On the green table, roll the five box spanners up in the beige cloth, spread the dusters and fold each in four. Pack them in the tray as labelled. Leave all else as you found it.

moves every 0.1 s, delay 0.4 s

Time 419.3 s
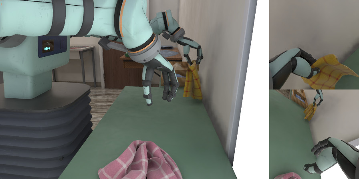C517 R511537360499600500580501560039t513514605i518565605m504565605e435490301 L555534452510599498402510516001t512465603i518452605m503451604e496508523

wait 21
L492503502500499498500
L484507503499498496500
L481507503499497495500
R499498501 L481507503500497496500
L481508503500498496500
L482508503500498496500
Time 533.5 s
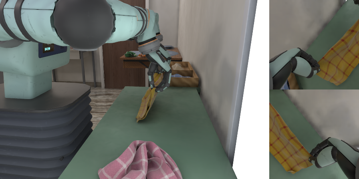C517 R516545405470595503595530492000t512536602i517547604m503549604e478496335 L525543460471595507407470522000t514464603i518457604m504456605e491504532

R515511497501500501500 L515512497501500501500
R515512497 L516513497500500501500
R516512497500500500500 L516513497500500501500
R516512498500500501500 L515513497
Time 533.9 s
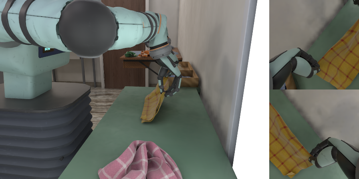C517 R523549403468595502594532492000t512536602i517547604m503549604e479499338 L532547458469595507408468522000t514464603i518457604m504456605e493507528

R515512497 L515513497500500500500e502513486
R512511497 L512512498e502512487
R509510498 L509510498e502509490
R508509499 L508509498
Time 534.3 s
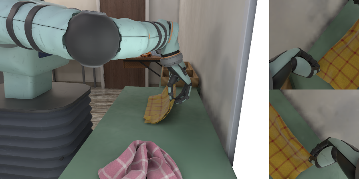C517 R530554402466594503594534492000t512536602i517547604m503549604e480504341 L539553457467594508409466522000t514464603i518457604m504456605e495511523

R509509498 L509509498
R509509498 L509510498
R509509498 L508510499
R508508499 L508509498
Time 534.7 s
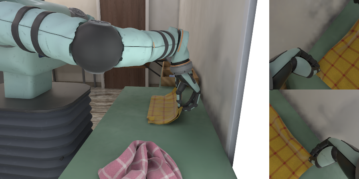C517 R535560402465594503593535492000t512536602i517547604m503549604e480507344 L544559456466594508409465522000t514464603i518457604m504456605e495515519

R506507499 L507508498
R503504498 L503504499
R500500499 L500501500
hold
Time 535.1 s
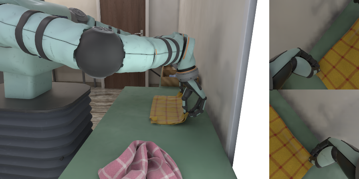C517 R540565401465594503593535492000t512536602i517547604m503549604e481510347 L549564456466594508409465522000t514464603i518457604m504456605e496518516

hold
R500499500500500498500 L500498499500500498500t500491497
R501499500499500496500 L501498499500500496500t500495498i499503499m500501499
R501499499499501496500t501506498i500495498m500498500 L500499499499500496500t499501500i500498500m500498500
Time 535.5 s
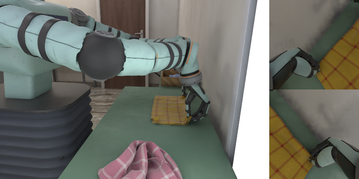C517 R542566401466594503594534492000t512536602i517547604m503549604e481510348 L551567456466594508409466522000t514464603i518457604m504456605e496519515

R500499499500501496500t501505499 L501499500499499496500t499506501i500494501m500495500
R500499500500500495500t501502499i500497499m500499500 L501499499499499495500t499509502i500493501m500493501
R501499500499500495500t501495501i500502500m500502500 L500499499499500495500i500494501
R501500499499500495500t500491502i500505501m500504501 L501499499499500495500t500505500i500495500m500496500
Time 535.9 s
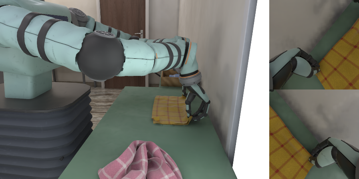C517 R542567401469595503595531492000t512536602i517547604m503549604e481511348 L551567455470595508407469522000t514464603i517456604m504456605e495519515

R501500499500500495500t500490502i500505501 L501499499499500496500i500498500
R501499499500500496500t500492501i500506501m500504501 L500499499499500496500t500503500i500497500m500497500
R501498500499500496500i500503500 L500498500499500495500t500503500
R500498500500500495500t500496500i500504500m500504500 L501498500499500495500t500504500i500496500m500496500
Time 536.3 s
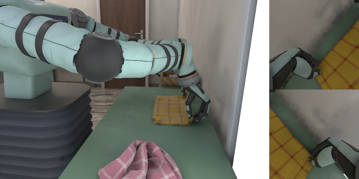C517 R543567401476597502597524491003t513534603i518548604m503549604e480512346 L552567455477597506405476522010t513472605i518449605m504449605e494521517

R500498500500500495500t500498500i500502500m500502500 L501499500499500496500t500503500m500498500
R500499500500500496500t500496500i500504500m500504500 L500498500499500496500t500504500i500496500m500496500
R500498499500500496500 L500497499499500495500
R499492499499500495500 L499493499499500495500
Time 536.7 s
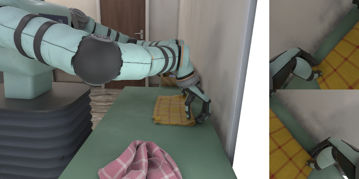C517 R545567400484599501598516491018t513524604i518555605m503555606e479512345 L553567455484599504404484522018t513476604i518445605m504445605e493522518

R497487500499500495500 L497487500499500496500
R497485500500500495500 L497484500499500496500
R497484500500500496500 L497485500499500496500
R498484500499500496500 L497485500499500496500
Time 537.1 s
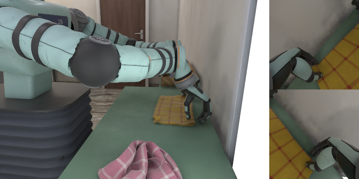C517 R545567400489599501599511491025t513521604i518558605m503558606e479513344 L554567455490599503403490522025t512479604i518442605m504442605e492522520

R497486500499500496500t500498500i500502500m500502500 L497485500499501496500t500502500i500498500m500498500
R491490501500496499500 L495489501499506497500
R486495502500493501500t500497500i500502500m500502500 L493494502499511498500t500503500i500497500m500498500
R485497503500492502500 L492495502499513499500t500503500i500497500m500497500
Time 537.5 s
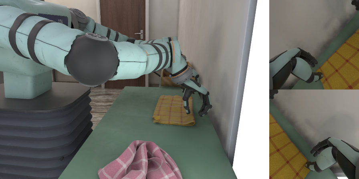C517 R545561400497600500600503491026t513520604i518558605m503559606e478510341 L553561455496600501403496522026t512480604i518441605m504441605e491521522

R484497503500492503500t500497500i500502500m500502499 L492495503500513499500t500503500
R484496503500492503500i500502500 L492495503500513499500t500504500i500497500m500496500
R485496503500492503500t500498500i500503500m500503500 L492495503499513500500m500498500
R485497503499491503500t500498500 L492495502499513500500t501504500i500496500m500496500
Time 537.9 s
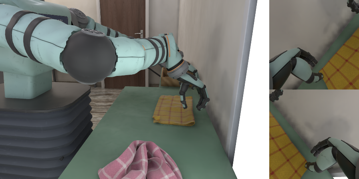C517 R540557401498600499600502500030t512518604i518561605m503561606e477510338 L551557455501600499407501536031t512482604i518438605m504438605e489520527

R484497502499491503500t500497500i500503500m500503500 L492495502499513499500i500498500m500498500
R484497502500492503500 L492496502499513499500t500504500i500496500m500496500
R485496503500492503500t500497500i500502500m500502500 L492496503500513500500i500498500m500498500
R484496503500492503500i500502500m500502500 L492495503500513500500t500505500i500495500m500496500
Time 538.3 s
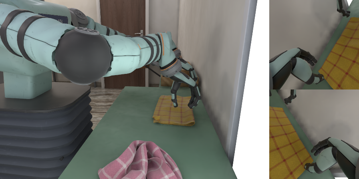C517 R534557403494600498599506513036t512516604i518564605m503563605e475509335 L548555457502600499416502554039t512486604i518435605m504435605e487518532

R484496503500492503500t501497500i500502500m500503500 L492495502499513499500t500502500i500498500m500498500
R485497503500492503500i500502500 L492495502499513499500t500505500i500495500m500495500
R486497502500492503500i500502500 L493495502499512500500
R491497501500495502500 L495497501500507500500t500503500
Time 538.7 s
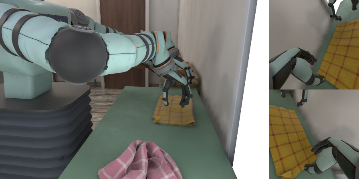C517 R528556404490599497597510523041t512513604i518566605m503566605e474508333 L545554458502600498427503568045t513490604i518432605m504431605e485517535

R496498500
hold
hold
R497503500499496501500
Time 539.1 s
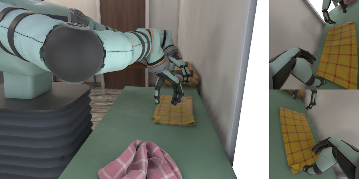C517 R521555405487599495593514535045t513511604i518568605m503568605e473507331 L543553459503600496440505580055t512494604i518427605m504427605e483516537

R495507500498491502500
R495509499499490502500
R495509499499490502500
R495508500499490502500
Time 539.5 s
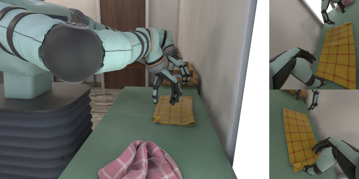C517 R521556405486599494591515537046t513511604i518569605m503568605e473507331 L543553459503600496441505581056t512495604i518426605m504426605e483516537

R494508500499491502500
R495509499499495502500
R495510498
R496510498
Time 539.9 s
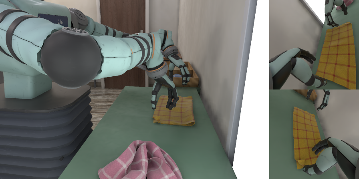C517 R519561405484598489583519552046t513511604i518569605m503568605e472510331 L543553459503600496441505580056t512495604i518426605m504426605e483516537

R496509498
R494505497
R492500496
R492498495
